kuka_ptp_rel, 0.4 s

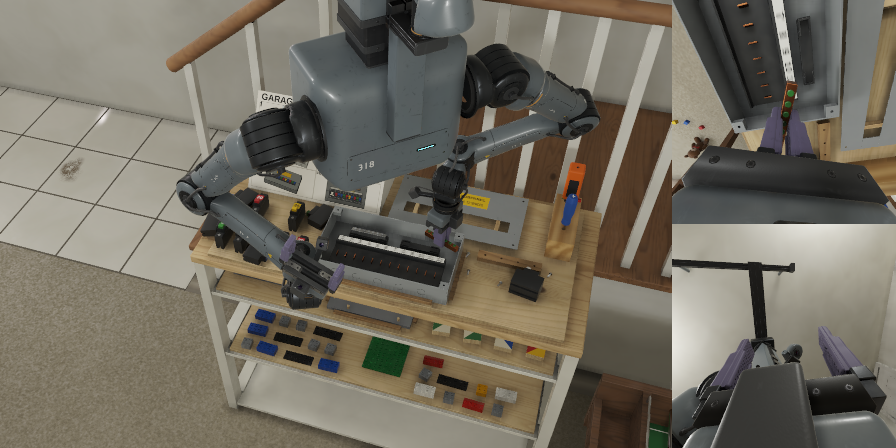R joints -43 23 -21 131 44 72 142, 240 -246 565, 38 0 92, 73 62 -30, 94. L joints -8 56 -106 127 53 -63 77, -39 204 139, -1 -1 -100, -45 89 -1, 11. Torso joints 698. Base. Camera 1128 -541 1625, -65 25 -72, 38 92 -3

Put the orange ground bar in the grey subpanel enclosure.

R: PTP_REL {A1 0.13, A2 0.05, A3 -0.02, A4 0.06, A5 -0.06, A6 -0.13, A7 -0.10}
L: PTP_REL {A1 -7.24, A2 -7.26, A3 -1.42, A4 -11.85, A5 5.17, A6 6.29, A7 17.55}
L: GRIP(0.0)
